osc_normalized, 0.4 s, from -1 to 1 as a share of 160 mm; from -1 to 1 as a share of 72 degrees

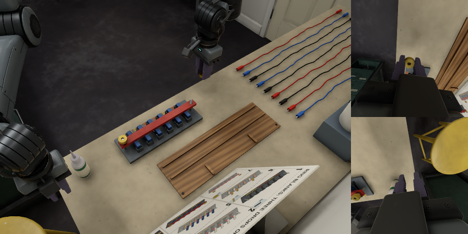R 405 -313 103, 0 0 -100, 14 -99 0, 22. L 219 212 102, 0 0 -100, 99 10 -1, 23. Base. Camera 747 -177 710, -53 28 -80, 47 88 0

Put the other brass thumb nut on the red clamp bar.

[0.000, 0.000, 0.000, 0.000, 0.000, 0.000, 0.53, 0.150, -0.204, 0.004, 0.000, 0.000, 0.477, 1.00, 0.000, 0.000, 0.000]
